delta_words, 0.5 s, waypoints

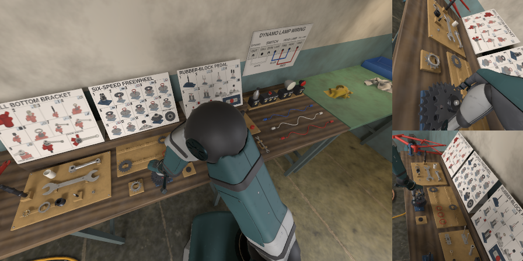R -177 717 336, 7 98 20, -90 -2 44, 63, tips 15 -8 124, 15 98 126, 6 44 73. Base. Camera 796, 0 77 64, 100 0 0

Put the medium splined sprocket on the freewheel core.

R right 12 up 8 away 16 tipnear 3 cw 17 tipleft 16 close 1t500499500i500503499m500500501 B500500500
